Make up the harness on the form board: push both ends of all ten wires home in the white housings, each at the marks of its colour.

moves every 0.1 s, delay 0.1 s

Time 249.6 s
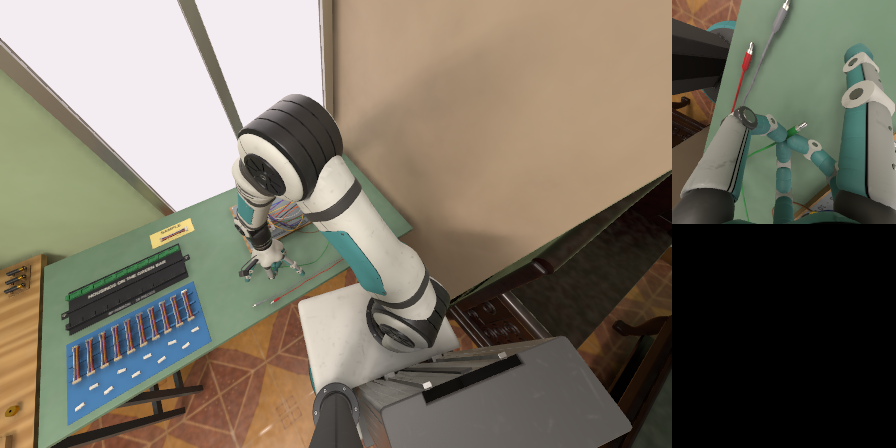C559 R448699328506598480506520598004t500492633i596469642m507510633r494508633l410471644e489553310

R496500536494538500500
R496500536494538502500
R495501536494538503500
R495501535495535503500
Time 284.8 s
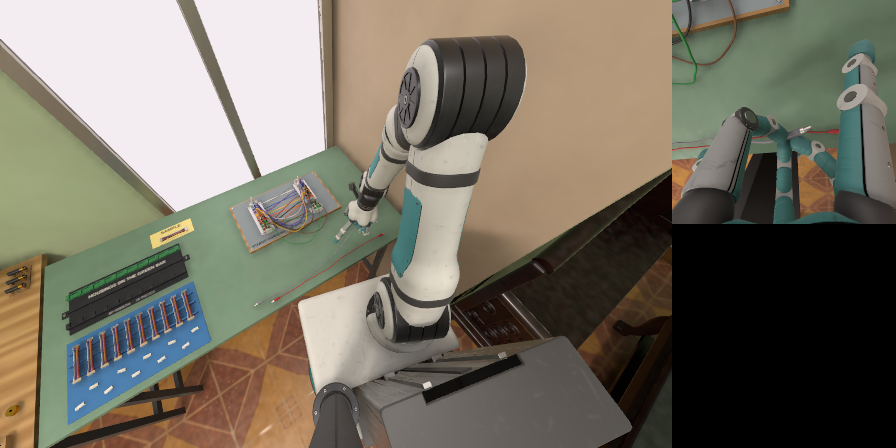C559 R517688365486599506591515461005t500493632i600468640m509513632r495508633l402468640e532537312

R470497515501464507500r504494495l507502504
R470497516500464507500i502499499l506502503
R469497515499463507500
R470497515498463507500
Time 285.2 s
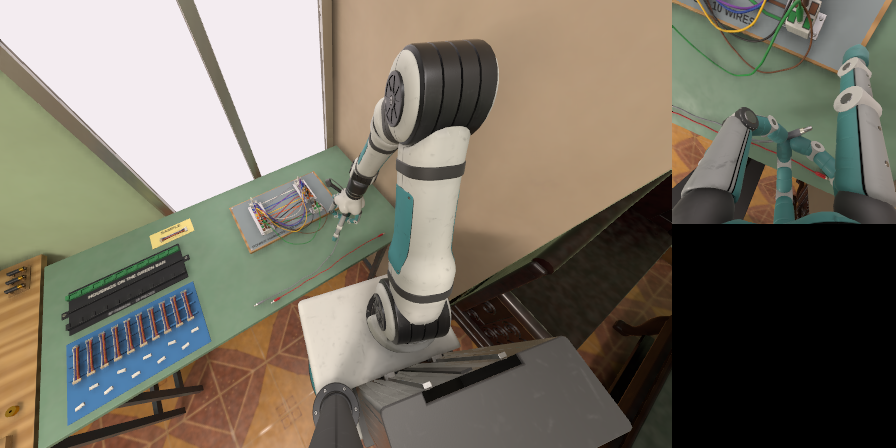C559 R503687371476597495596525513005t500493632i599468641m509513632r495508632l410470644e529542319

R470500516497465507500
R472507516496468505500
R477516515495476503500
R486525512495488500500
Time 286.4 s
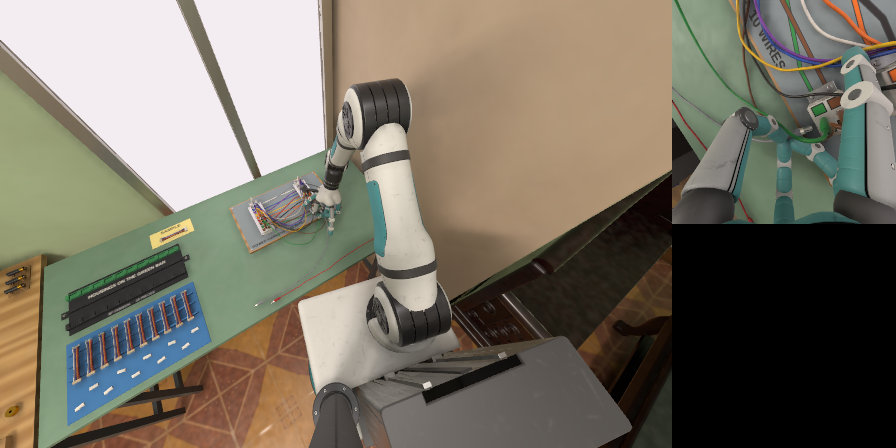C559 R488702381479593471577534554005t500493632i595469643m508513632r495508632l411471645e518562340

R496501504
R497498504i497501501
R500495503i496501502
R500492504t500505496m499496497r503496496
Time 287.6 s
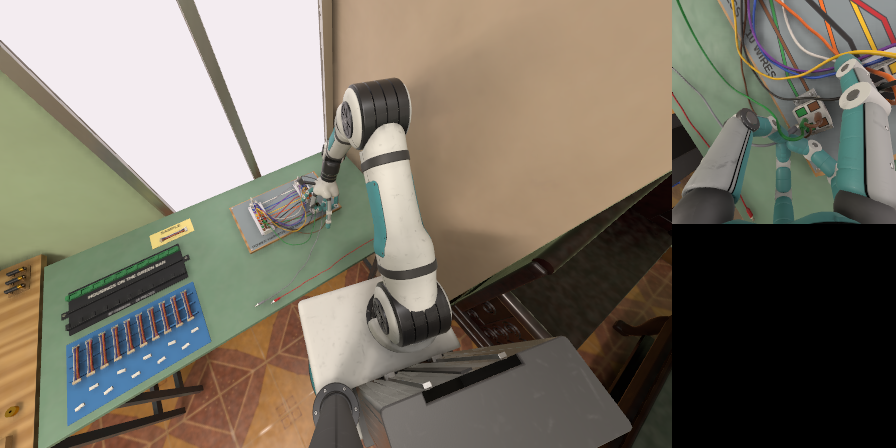C559 R485697387479593471577534554002t500494632i589471645m507508630r493508634l411471645e518562340

R499496506t500503498i501500499m500502501r504496496l499500499
R499498505i503499498l497499498
R499498505i505499498l496499498
R499499505i505499498l496499498
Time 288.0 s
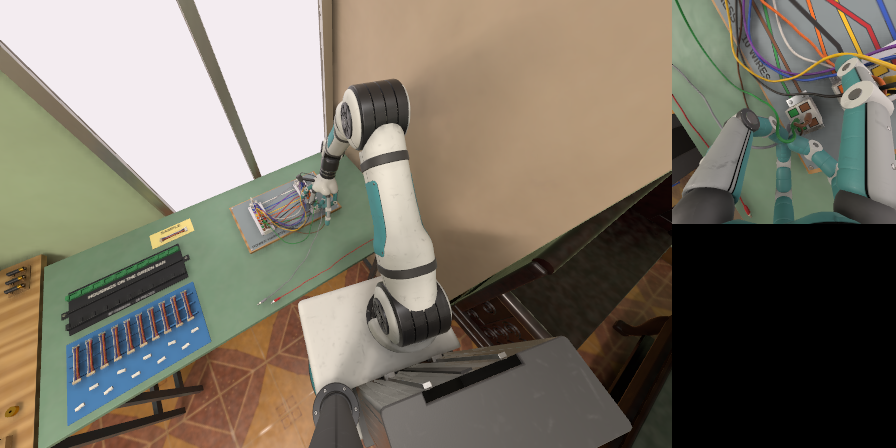C559 R484696389479593471577534554003t500494632i591470644m508510631r494508634l409470644e517563341

R500497503l497499498
R504486495502500499500
R509473486504500497500i502500499l498500499
R511464481506500495500
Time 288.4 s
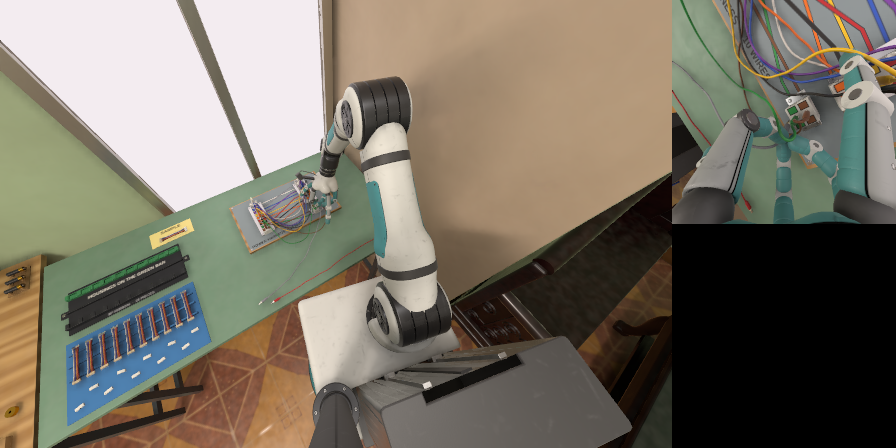C559 R487688386482595475578529555002t500495632i594470643m508510631r494508634l405469642e518558336

R510462483506500494500m499500500r504495496l499500500
R499465500508500492500t500503498i499500500m499499500l502500501
R487472519509500491500t500504497i497501501m498499499r504494495l504501502
R478484533507500493500t500503497i496501502m499499499l505501502
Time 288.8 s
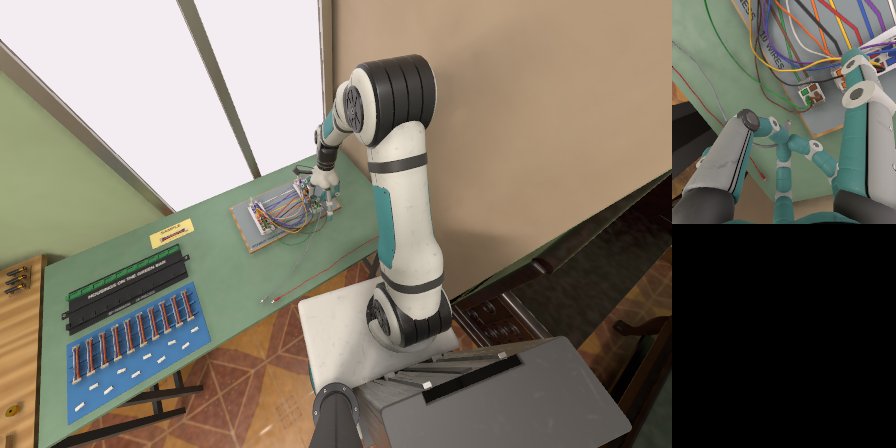C559 R485676388492599486581515557002t500495632i593470643m508509631r494508634l406470643e518548325

R474495541504500496500t500502498i499500501m499500500r504496496l502501501
R473500544503500497500i501499499l499500500
R473500544503500497500i502499499r504495496l497499499
R472499543504501498500t500503497i501500500m499499499l499500500
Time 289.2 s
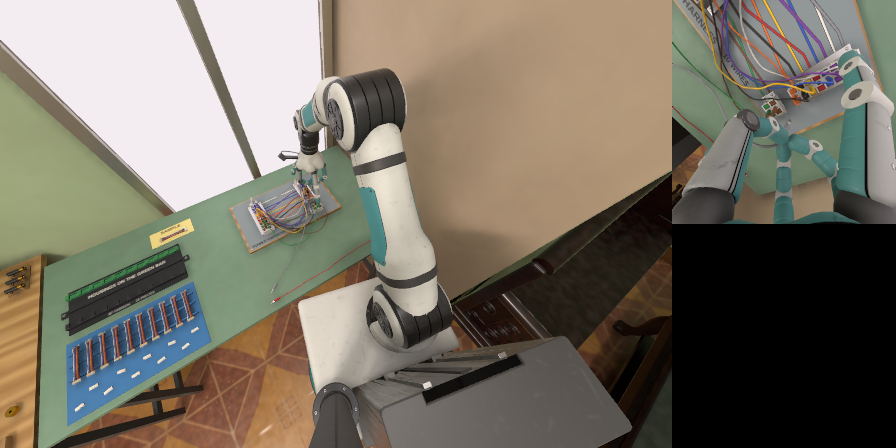C559 R472675409499600491581506558002t500495632i593470643m508509631r494508634l406470643e510558334

R472499543504501498500t500504497i498501501l502501501
R473501542503500497500m498499499r505494495l503501501
R476505539503500497500t500505496m498498498r505493494l503501501
R484519527500500497500t500506495i498500501m497498498
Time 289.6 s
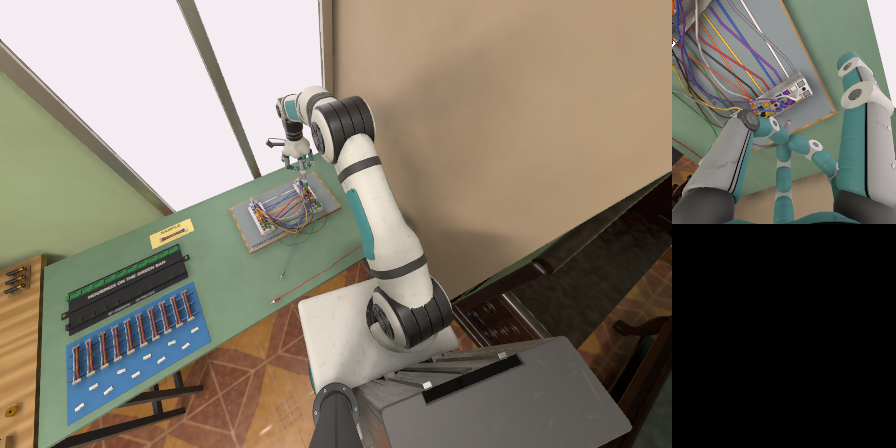C559 R462676425503600494582501557001t500495632i591471644m508509631r494508634l409471644e503576344

R492532512496500496500l501500501
R495535501495500496500r506493494
R493528496t500504497m499500499r504494495l501500501
R496515496t500502498m500501500r503496496
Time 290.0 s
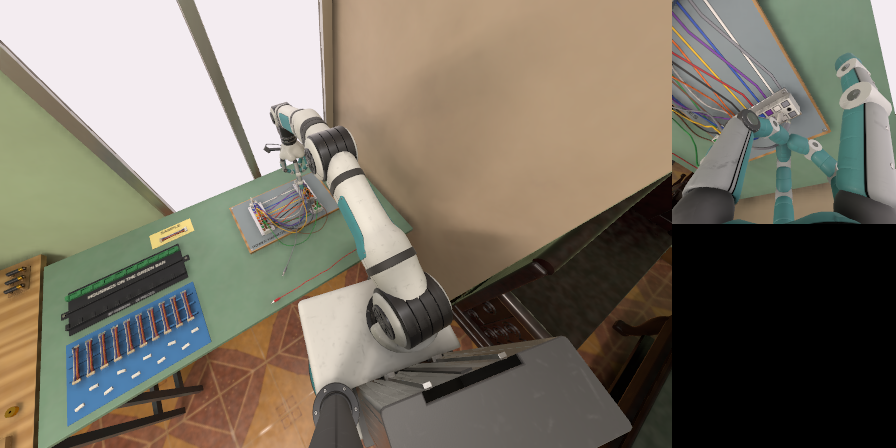C559 R458690427508599489582500557001t500495632i589471645m507508631r494508634l410471645e498593349

Ri503499499l498499499
R501499499500500500500i504499498l496499498
Ri504499498m499500500r504496497l496499497
hold
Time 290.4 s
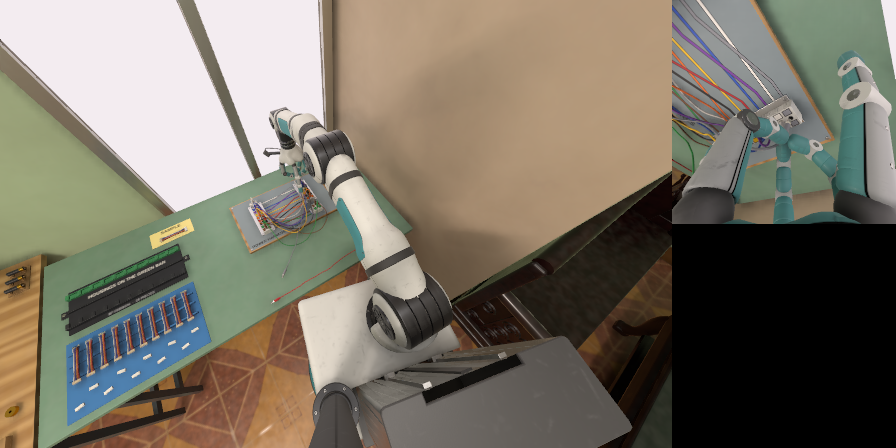C559 R457691427508599489582500557002t500495632i593470643m508509631r494508634l407470643e497594349

Ri502500499l497499498
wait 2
R502500499
R503502499
R502503500
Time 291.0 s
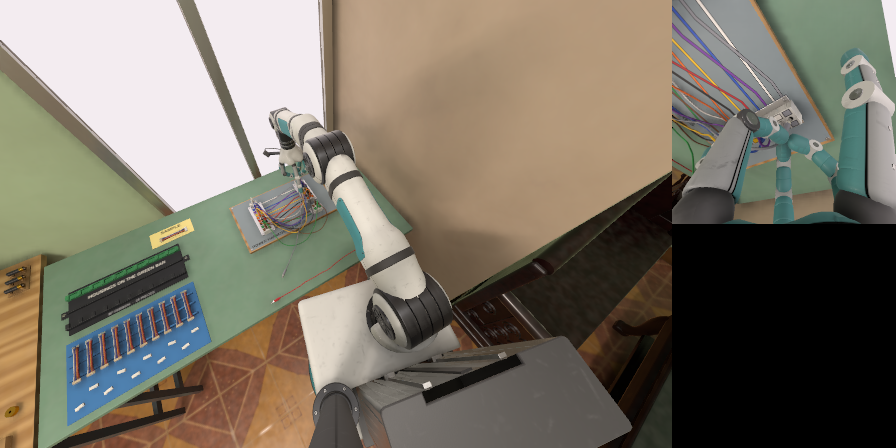C559 R458692427508599489582500557002t500495632i594470643m508509631r494508634l405469642e498594349

R501504501
R501503503i501499499
R501503504t500503498i499500500r504495496l501500501
Rt500504497i497501501m498499499l503501502
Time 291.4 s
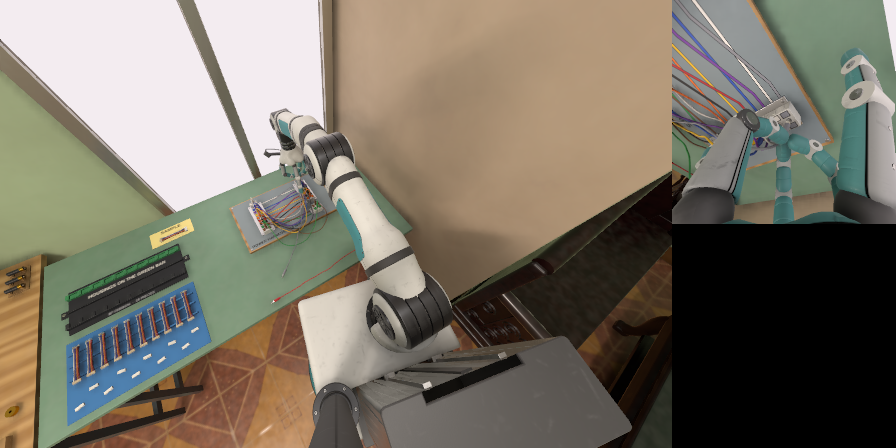C559 R457693429508599489582500557002t500495632i594469642m508509631r494508634l405469642e497598350

Rt500505497i496501502r505494495l504501502
Rt500505496m497498498l504501502
Rt500506496i498501501r506493494
Rt500509493i501500500m496496496r507491492l500501500
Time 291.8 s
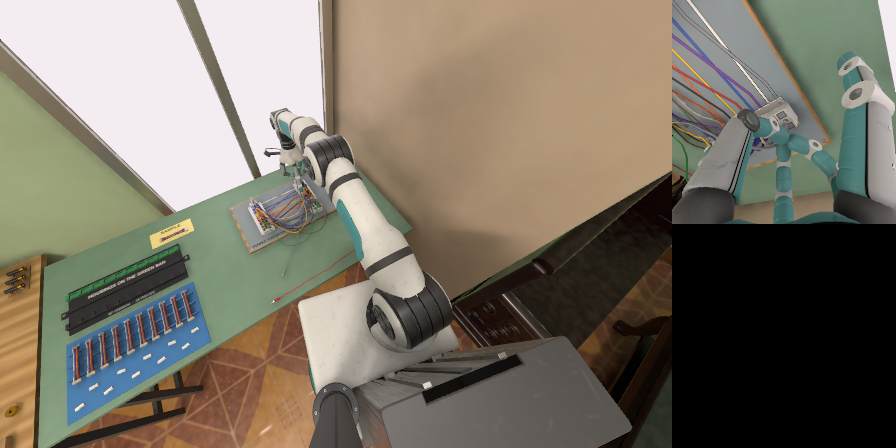C559 R457693429508599489582500557001t500495632i591471644m507508631r494508634l409470644e497598350

R502503499t500514486i502499499m492491491r511486485l498500499
R502505499t500517482i501500500m490488487r513483481l499500500
R502507498i499500501l501500500
R502509497i498501501m491490489l502500501
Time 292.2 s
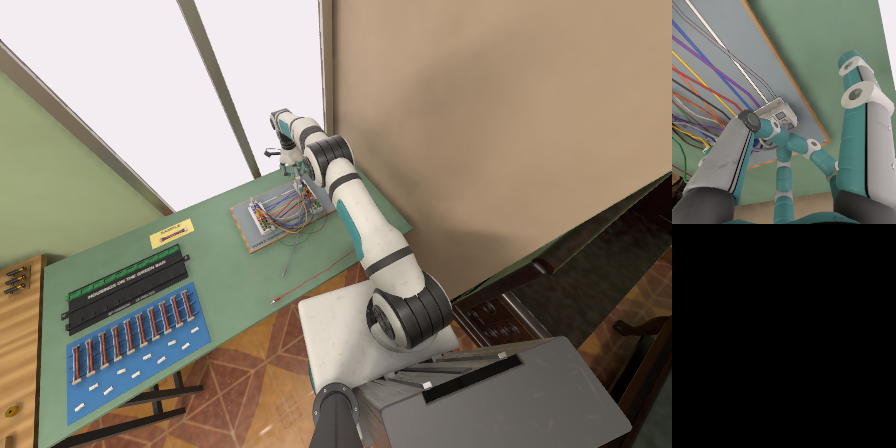C559 R457694429508599489582500557000t500497630i592470644m507506629r495508633l408471644e497598351

R502510497l502500501
R502510498
R502510498i499500500r512483483l501501501
R502511498t500516484
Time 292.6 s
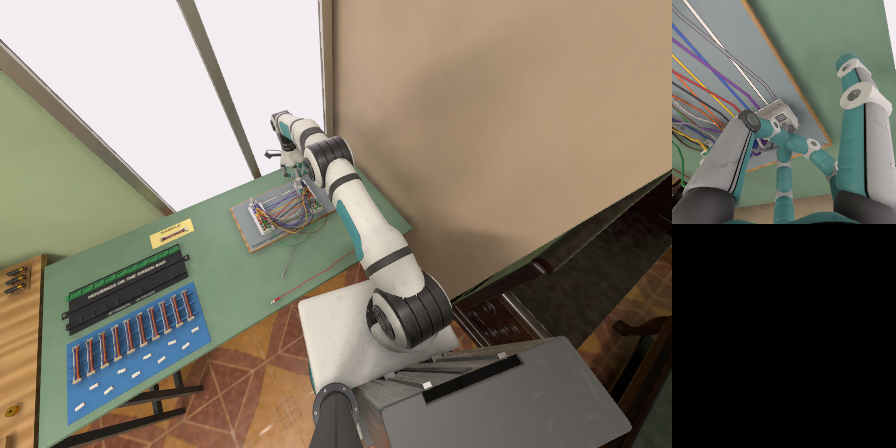C559 R457695430508599489582500557000t500497630i590471645m507506629r495508632l410471645e497599351

R502511498l501500500
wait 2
R502510498t500516485
R502508498t500512489i504499498m493493492r510486487l496499498
R502506498t500500497i512496493m498500498r503495495l487496493
R502504498t500489502i518494489m502506503r497503500l482494489
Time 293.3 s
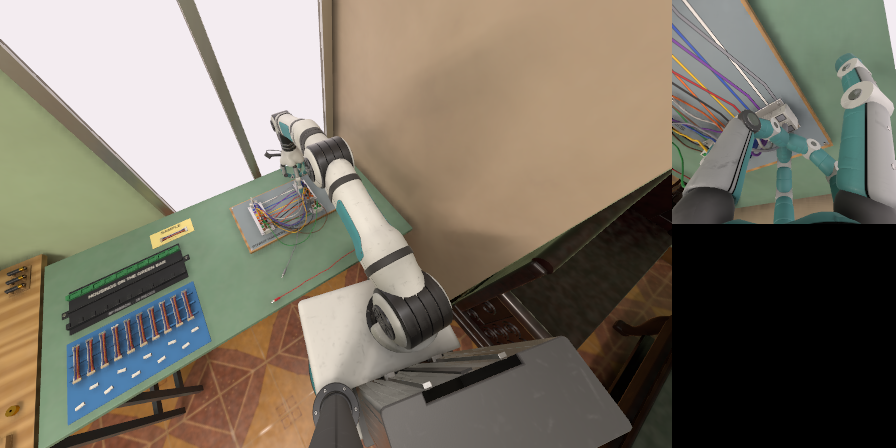C559 R457695430508599489582500557000t500497630i591470644m507506629r494508632l409470644e497599351

R502503498t500487503m503507504r496505501l484495489
Rt500487505i511496491r496507502l488496491
Ri507498494r498504501l493498494
Rt500499501
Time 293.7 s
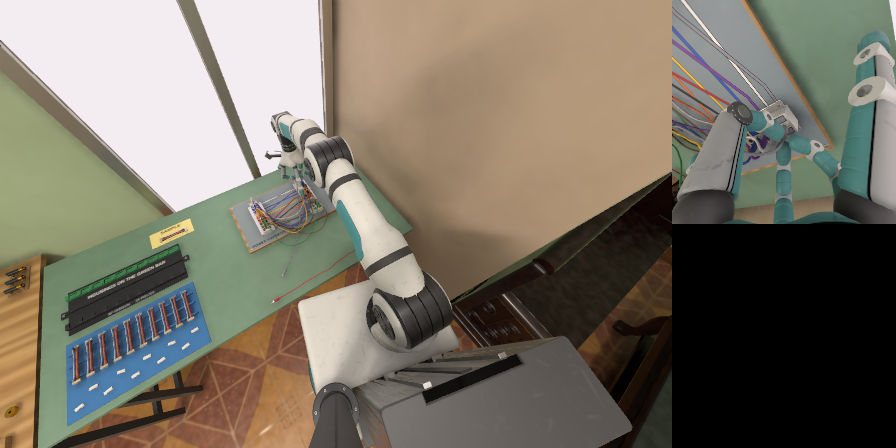C559 R458696429508599489582500557016t500483633i609464632m509512632r490513632l389464631e497599350

hold
Rr500499500l498499498
R502493499501500501500
R502478498503500503500
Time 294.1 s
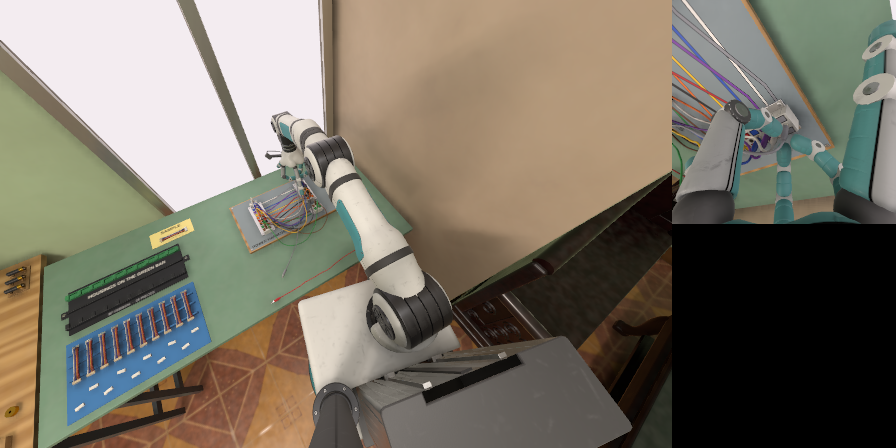C559 R458696429508599489582500557016t500483633i613464629m509513633r490513632l388464630e498597350

R502462496506498504500
R502453490508494505500
R501459478506487505500
R499478460503476504500
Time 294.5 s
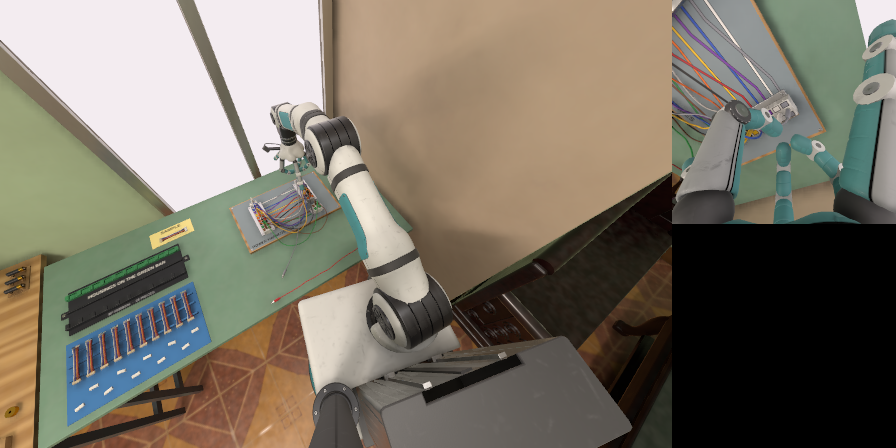C559 R458680426502600498578500563016t500483633i613464629m509513633r490513632l387463629e501574342

R498495447501467502500
R499501442500463500500
R500501442499463499500
R499501442499463500500
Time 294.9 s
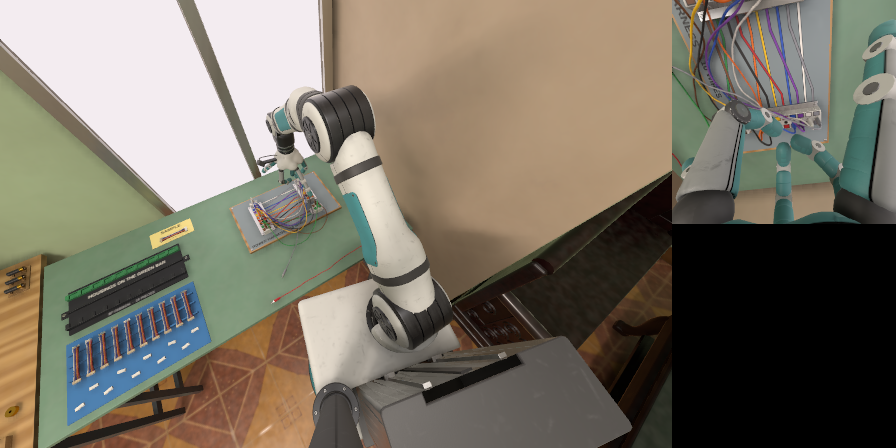C559 R457677404500600501539499592016t500483633i613464629m509513633r490513632l387463629e503557329

R499502443499463500500
R499502443499464500500
R499501443499464500500
R499501442500463500500
